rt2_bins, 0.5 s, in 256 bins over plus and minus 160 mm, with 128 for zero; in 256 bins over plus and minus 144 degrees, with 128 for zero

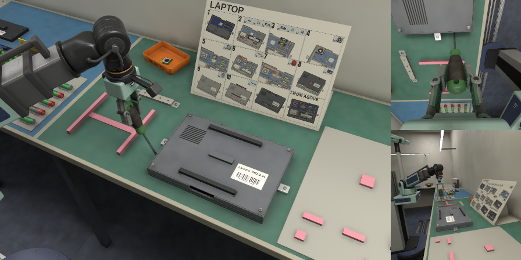R 435 -363 161, 0 0 -100, -100 1 0, 32. Base. Camera -58 -847 820, 58 35 -74, 46 -88 -6

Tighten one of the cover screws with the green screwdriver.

0 127 98 133 128 128 128 184 128 128 128
